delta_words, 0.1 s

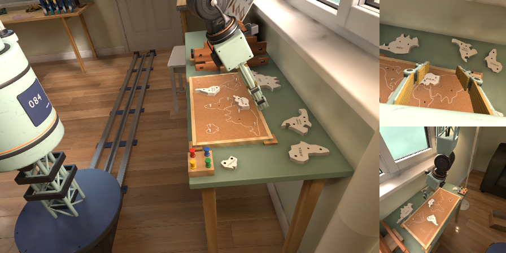R 180 428 682, 45 89 8, 9 5 -99, 94. Camera 504, -6 62 78, 100 10 0

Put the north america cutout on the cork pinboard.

R right 20 near 28 tipaway 1 ccw 4
